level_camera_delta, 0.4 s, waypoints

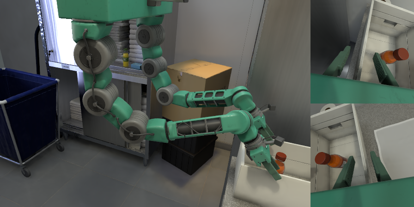R 467 560 634, 64 72 -25, -36 0 -93, 44. L 552 560 861, 65 72 -25, -36 0 -93, 65. Base. Camera 729, 2 43 90, 100 -4 0

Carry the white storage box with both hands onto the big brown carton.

R506523497500500500491 L506524497500500500471 B500500500
